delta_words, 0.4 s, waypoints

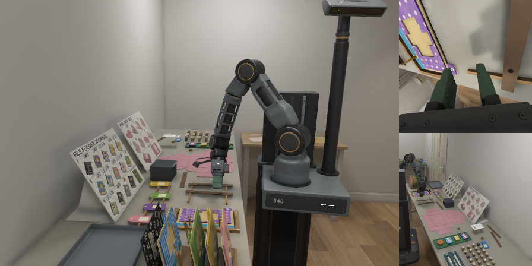R 80 514 1241, -4 87 -49, 12 49 86, 33. Base. Camera 581, 0 22 97, 100 -1 0

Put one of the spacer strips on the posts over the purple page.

R left 12 down 2 away 49 tipaway 29 cw 2 tipright 3
